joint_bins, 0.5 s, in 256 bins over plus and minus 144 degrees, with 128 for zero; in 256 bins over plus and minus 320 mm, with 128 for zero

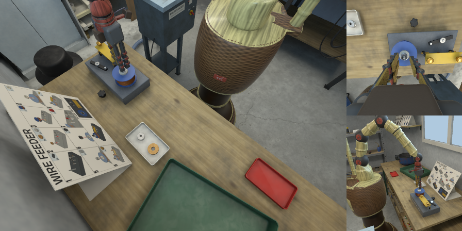R joints 47 15 37 93 0 35 -28, 397 -390 929, 0 0 -100, -32 -95 0, 34. Torso joints 268. Camera 748 3 1438, -40 -17 -90, -43 90 2

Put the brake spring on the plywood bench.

128 129 129 128 128 126 128 31 128
